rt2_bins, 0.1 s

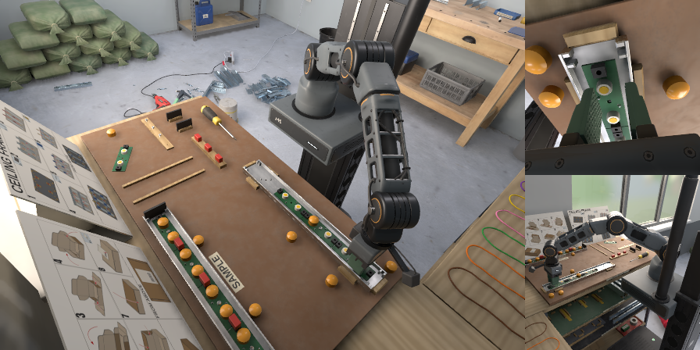R 402 487 58, 0 0 -100, 100 -1 0, 30. Base. Camera 850 581 680, -50 -50 -71, -77 64 9

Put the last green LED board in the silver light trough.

0 136 109 131 129 128 124 175 128 128 128
